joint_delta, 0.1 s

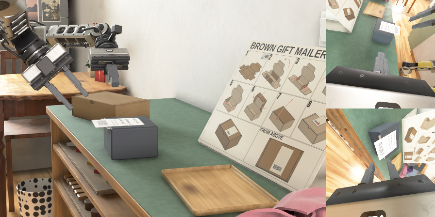R joints 114 28 -110 128 -117 89 10, 433 -106 135, 65 -18 -74, 76 10 64, 35. L joints 81 50 -80 85 -51 58 -59, 532 126 140, 13 -81 -57, -99 -16 0, 0. Torso joints 322. Base. Camera 477 -1231 340, 14 97 -20, 99 -14 1

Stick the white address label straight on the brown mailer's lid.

R485492472522421510555500 L500499500499500500500501 B500500500
